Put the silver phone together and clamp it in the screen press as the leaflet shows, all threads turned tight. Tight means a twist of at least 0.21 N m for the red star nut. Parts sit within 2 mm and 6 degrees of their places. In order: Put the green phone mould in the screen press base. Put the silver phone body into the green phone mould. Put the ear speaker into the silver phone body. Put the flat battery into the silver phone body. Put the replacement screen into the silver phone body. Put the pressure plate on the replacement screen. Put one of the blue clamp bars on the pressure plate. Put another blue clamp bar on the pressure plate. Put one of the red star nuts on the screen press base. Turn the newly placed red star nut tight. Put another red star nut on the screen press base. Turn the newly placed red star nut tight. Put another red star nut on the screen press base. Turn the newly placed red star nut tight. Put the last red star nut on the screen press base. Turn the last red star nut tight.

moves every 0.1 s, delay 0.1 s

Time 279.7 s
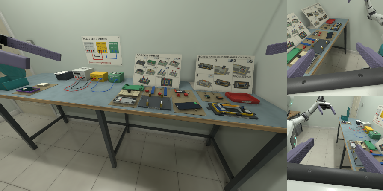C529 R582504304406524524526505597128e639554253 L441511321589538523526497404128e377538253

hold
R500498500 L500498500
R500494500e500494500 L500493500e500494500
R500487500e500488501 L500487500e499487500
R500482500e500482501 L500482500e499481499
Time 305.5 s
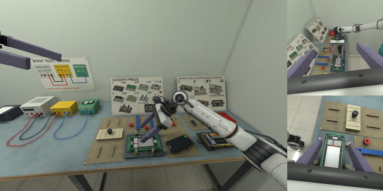C529 R502604338437577495493500600080e598577294 L441511321589538523526497404128e376538252

B500500498
B500500489
B500500477
B500500466
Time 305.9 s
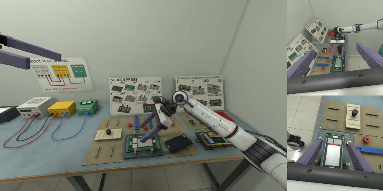C529 R502604338437578495493500600080e597577295 L441511321589538523526497404128e376538251

L502500501 B500500456
R501500500 B500500446
R501500500500501500500 B500500438
R501500500 B500500432
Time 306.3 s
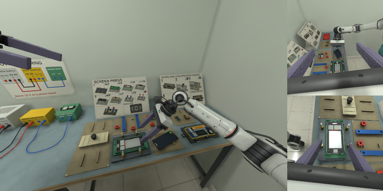C529 R502604338437578495493500600080e596577296 L441511321589538523526497404128e376538249

R501500500 B500500428
B500500425
B500500424
L501500500 B500500426
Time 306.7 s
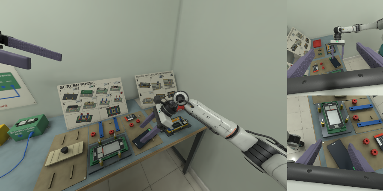C529 R503604338437577496494500600080e596577297 L441511321589538523526497404128e375538249

B500500429
B500500434
B500500441
B500500450
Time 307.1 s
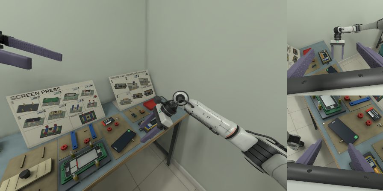C529 R502604338437577496494500600080e596577296 L442511321589538523526497404128e376538250

B500500459
R499500500 L498500499 B500500470
B500500481
hold
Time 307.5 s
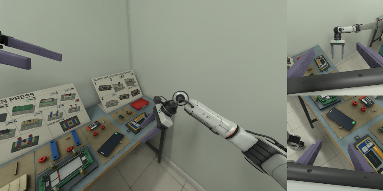C529 R502605338437577496494500600080e598577295 L441511321589538523526497404128e376538252

R498500500500499500500 B505500507
L499500500 B515500523
L498501501 B526501537
L498501502 B534502549
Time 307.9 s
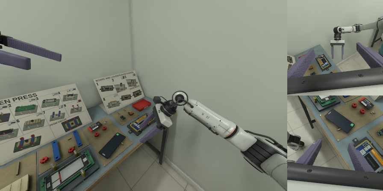C529 R502604338437577495493500600080e599577292 L441511321589538523526497404128e377538253

R499501500 L498500501 B540502559
B545502566
R499500500 B547503569
B547503568
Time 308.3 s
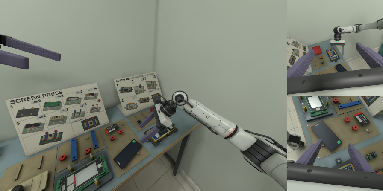C529 R502605338437577495493500600080e600577289 L441511321589538523526497404128e378538253

B544503564
B538502557
B530502546
B522501533
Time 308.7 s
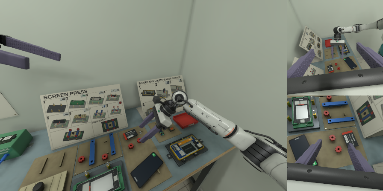C529 R502605338437577495493501600080e599577291 L441511321589538523526497404128e377538253

B512500518
L502500499
R502499499
L501499499
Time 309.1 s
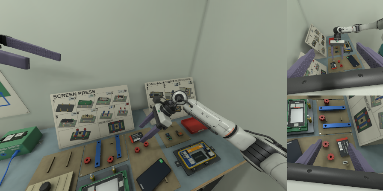C529 R502605338437577495493500600080e597577295 L441511321589538523526497404128e376538252

hold
hold
hold
hold
R504506507500498500460
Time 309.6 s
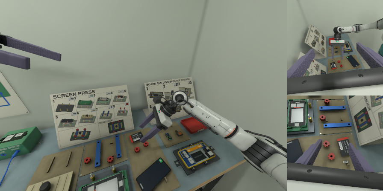C529 R502604338437577495493500600080e598577294 L441511321589538523526497404128e376538252

R508513515500497500460
R511520521500495500460
R513524524500494500469
R512524522500495500500
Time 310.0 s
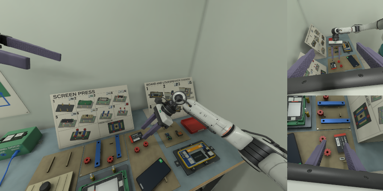C529 R505610344437577492488500599043e596577295 L441511321589538523526497404128e376538252

R509521517501497500500
R506514510501498500500
R503509505
hold
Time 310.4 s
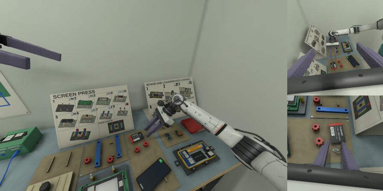C529 R509619351437577488481500598034e592578297 L441511321589538523526497404128e376538252

hold
R500500500
hold
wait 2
R497507500500493500497
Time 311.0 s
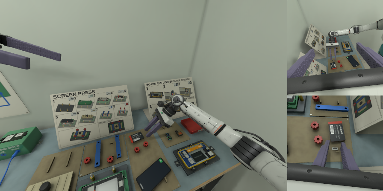C529 R510620352438577488482500598034e592578297 L441511321589538523526497404128e376538252

R494513500500488500500
R494512500500492500500
R498508500500497500497
R500505500
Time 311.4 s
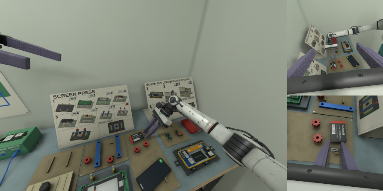C529 R508624351439577481470500596031e586577299 L441511321589538523526497404128e377538252

hold
hold
R501500501500501499497
hold
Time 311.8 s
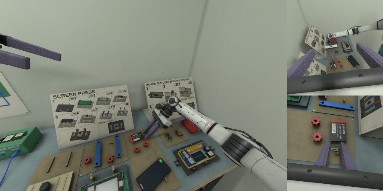C529 R508625351439577480470500595028e585578299 L441511321589538523526497404128e377538252

R500500500500500500497
hold
R500500500500500500497
R500500500
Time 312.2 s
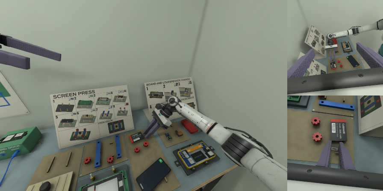C529 R508625352439577481470500595022e585578299 L441511321589538523526497404128e376538252

R500500500500500500497
hold
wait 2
R500486500
R500471500
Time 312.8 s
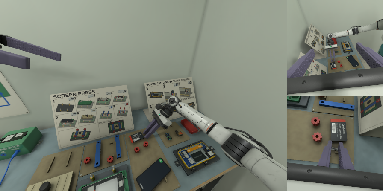C529 R508625351440577481470501595019e585578299 L441511321589538523526497404128e376538252

R500462500
R499462500
R500471500
R500484500
